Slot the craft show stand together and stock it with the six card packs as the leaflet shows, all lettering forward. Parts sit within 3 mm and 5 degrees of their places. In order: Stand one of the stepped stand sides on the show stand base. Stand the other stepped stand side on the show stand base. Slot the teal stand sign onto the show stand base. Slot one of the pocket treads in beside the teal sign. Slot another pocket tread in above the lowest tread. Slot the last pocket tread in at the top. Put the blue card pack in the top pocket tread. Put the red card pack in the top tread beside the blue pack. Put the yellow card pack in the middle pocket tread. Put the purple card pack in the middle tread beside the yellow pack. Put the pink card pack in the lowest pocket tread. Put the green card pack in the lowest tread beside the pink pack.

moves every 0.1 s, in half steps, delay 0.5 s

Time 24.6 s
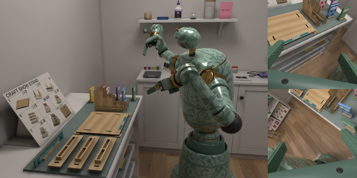C518 R527576677475561425432544559110e560592767 L528598541446553566579504561110e604624499

hold
R502496501 L502496501
R502488501e502490501 L502488501e511480498
R504478501e506478500 L502478501e523462496
R506470500499500502500e508470501 L504468500499500502500e525452497
R504462500e502466501 L504462500e522446498
R502454501e489464496 L502454501e520438497
R501450503e479466492 L502450501e519434496
R502456501e487466495 L502454501e515440499
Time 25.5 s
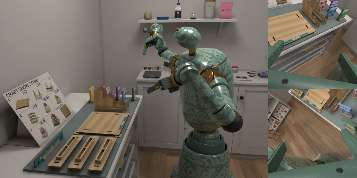C518 R527573677475561425432544559110e560590767 L528595541446553566579504561110e607619499

R500458500e497462497 L500456500e515444501
R500454500e499458497 L500456500e515442501
R502454501e501456498 L501456498e515442501
R502454501e499458497 L501454498e513442501
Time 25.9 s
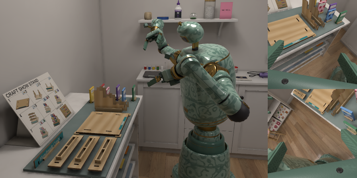C518 R528564677474561425431543558110e558582766 L529585541446553566579505561110e611606498

R500458500e501460498 L502456501e510448502
R500458500e503458499 L502458501e508450501
R500458500e499462497 L500460500e506454502
R500458500e497462497 L500458500e504454501
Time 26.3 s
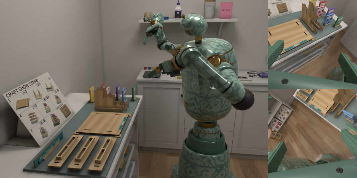C518 R528554677474561425431543558110e557573765 L529575541446553566579505561110e614592498

R500462500e503464499 L500462500e506460502
R502464501e504466500 L500466500e505462504
R500458500e501462498 L500458500e503456503
R500456500e501458498 L500454500e503452503
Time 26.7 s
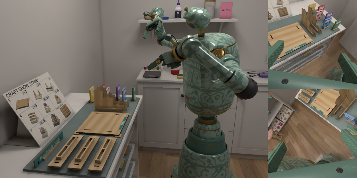C518 R528544677474561425431543559110e557564765 L529566541446553566579505561110e616581498

R500454500e501456498 L500454500e501454503
R500460500e504460500 L500460500e503458503
R500458500e501460498 L500458500e503456503
R500456500e501458498 L500458500e503454503
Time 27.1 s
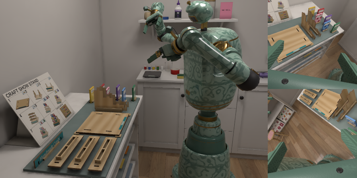C518 R527536677474561425431543558110e557556764 L529557541446553566579505561110e616572499

R500454500e501456498 L500456500e501454503
R500458500e503458499 L500458500e501454503
R498460499e504460500 L498460499e504454501
R498466499501500498500e506462500 L498466499e506458502
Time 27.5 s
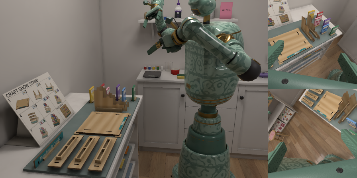C518 R527526677474561425431543558110e558547763 L529548541446553566579505561110e617562500

R500472500e509466504 L501472498e508460501
R500482500e507478503 L500482500e506472500
R500490500 L500490500e502488501
L500496500501500498500e500496500
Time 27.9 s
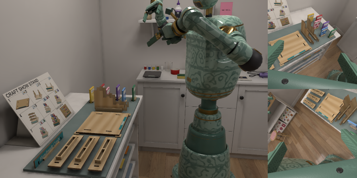C518 R527517677474561425431543558110e558538763 L528539541446553566579505561110e617552500

hold
hold
R502498501
hold
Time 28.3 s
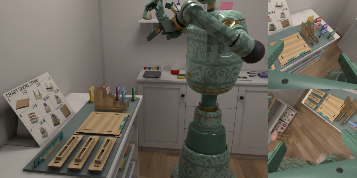C518 R527513677475561425432543559110e559532764 L528535541446553566579505561110e618546500

B501502498
B503508494
B505515489
R500498494500500500500 B507523484
B510530478
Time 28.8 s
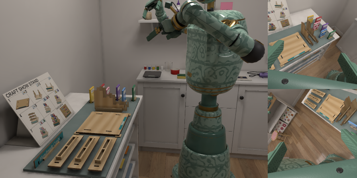C518 R527513677475561425432543559110e559532763 L528535541447553566579504561110e618545500

B512536473
B514542469
B517547465
B519552461
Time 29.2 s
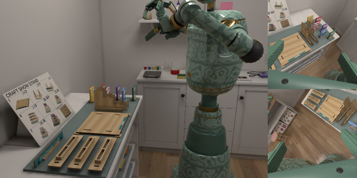C518 R527513675473561426433544560110e563532759 L525535539448553567581504559110e613545494

B520556458
B521560456
B522563453
B523564452
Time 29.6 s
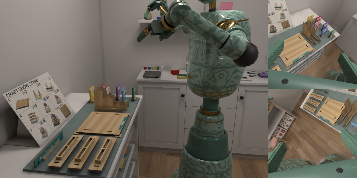C518 R529513665467561428438544566110e572532745 L515535530454553571586504552110e597545476

B524565451
B524566451
B524566452
B523565452
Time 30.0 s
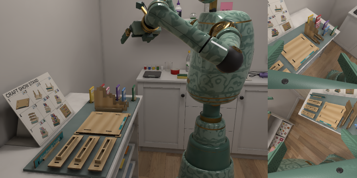C518 R529513650457561433448544573110e583532723 L498535518464553577592504540110e571545454

L500500500 B522562454
B521559456
B520555459
B518551462
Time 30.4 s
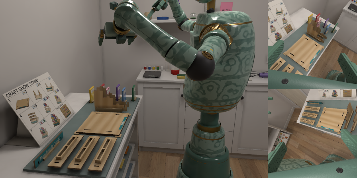C518 R526513633448561440459544580110e591532698 L476535507476553581597504526110e539545433

B516546466
B514540470
B512534475
B510528480
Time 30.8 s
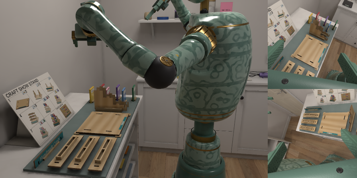C518 R522513618440561448471543585110e595532674 L455535500488553584599504512110e508545418

B507521485
B504513490
B502506495
hold
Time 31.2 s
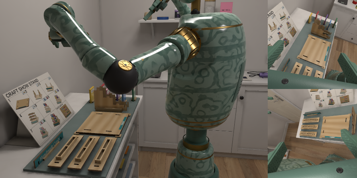C518 R518513608435561455479543588110e596532657 L439535497496553585600504502110e485545411

hold
hold
hold
hold
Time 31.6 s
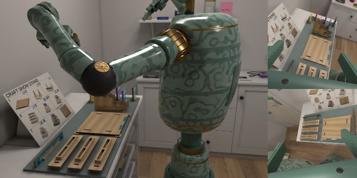C518 R515513603434561457483543588110e596532651 L432535496500553585600504498110e477545409

hold
hold
hold
hold
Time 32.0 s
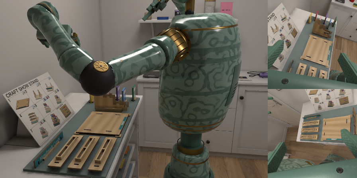C518 R516513604433561457483544588110e596532651 L432535497500553585600504498110e477545409

R480534503504502495500 L496522522489502500500
R459570508510504491500 L491546546476504502497
R444588513511506489500 L485562561470506501500
R444592513511508489496 L483570562466506500494
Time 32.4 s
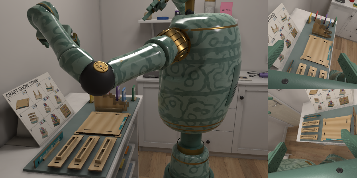C518 R516513604433561457483544588110e596532651 L432535497500553585600504498110e477545409

R445592509511508489500 L482576558467506502500
R447590510512506490497 L481580550469506503492
R445590509512506490500 L479586543470506501500
R444592511513508488495 L476590536472506500491
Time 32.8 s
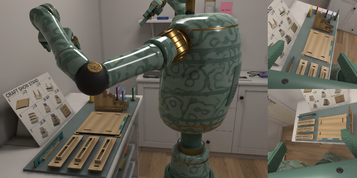C518 R508526605436567462488539591110e593535652 L430543505502565576600504495107e470547417

R444592511513508488500 L473594526476504502500
R444592511511508489493 L472596517480502503487
R447592510511508489500 L472596506484502503500
R447590510512508490490 L470596499489502502487
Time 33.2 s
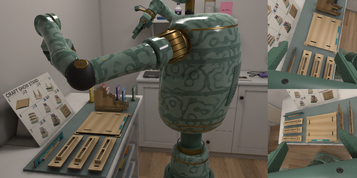C518 R496546607441575471495532595103e585540652 L426561517504581558599502489095e461548431

R444590511512508490500 L469596492491502501500
R444592511513508488486 L468596488491502501487
R444592511513508488500 L469596486493500502500
R446590512512506490485 L471594487493500502489
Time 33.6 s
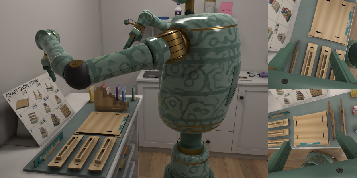C518 R484567610447582481502524597091e574547651 L419582521505589544599501486073e458552440

R447590510512506490500 L471588487493500502500
R447590510512508490487 L475578488495500502496
R449586511512508490500 L482558491497500501500
R454578508510506491495 L489536494497500501500e504518519
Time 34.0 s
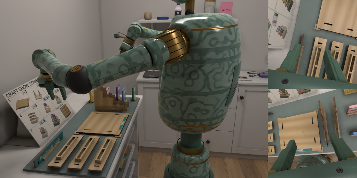C518 R472587612454588491509515599067e561553647 L412603520506592538599500484047e458558446

R467556507508504495500 L495516496
R479536505506504496500
R490516503
hold
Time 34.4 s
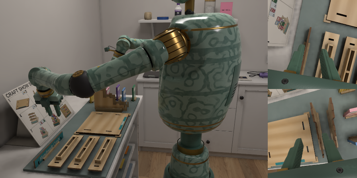C518 R460607614461592501514505599039e549560640 L407620518506594534599500484032e459563452

hold
hold
hold
R496524500
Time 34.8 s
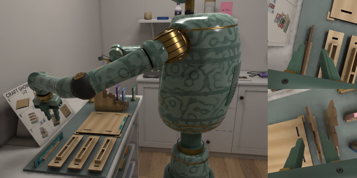C518 R455616615465594505516500599034e543562635 L406622517505594534599500484032e459564453

R491550501502498501500
R491564501
R496566500
R500566500500500500500
R501562498500500500482
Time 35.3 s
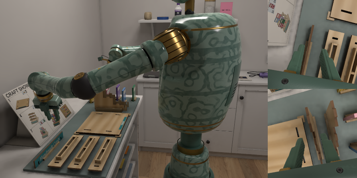C518 R455618615465593506516500599034e543563634 L406622517505594534599500484032e459564453

R500550500
R501536498
R503518499
R502504501
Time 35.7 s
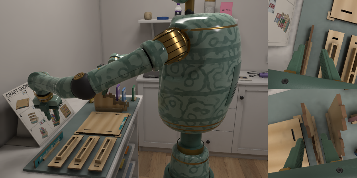C518 R453632615465594506515500599034e542570630 L406622517505594534599500484032e459564453

hold
R500498500500500500484
hold
hold
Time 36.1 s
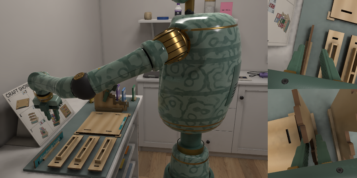C518 R453641615465593506515500599016e542574627 L406622517505594534599500484032e459564453

hold
hold
hold
hold
hold
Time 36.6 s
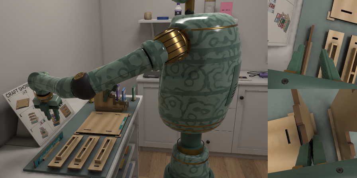C518 R453641615465593506515500599005e541574627 L406622517505594534599500484032e459564453

R503498499
R503496499
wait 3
R500474500
R500448500
R500426494
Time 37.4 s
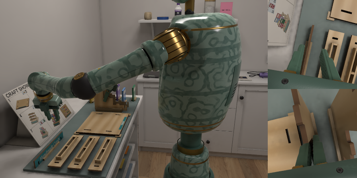C518 R453640615465593506515500599005e542574627 L406622517505594534599500484032e459564453

R499422480
R495444447e476468502
R489474410e460474482
R485498394e452482469
R485510394e448484461
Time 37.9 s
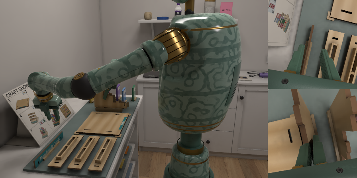C518 R453633615465593506516500599005e542569630 L406622517505594534599500484032e459564453

R487514394e449486455
R489514395e447480448 L500498500
R489516395e449486442
R489518395e452492435
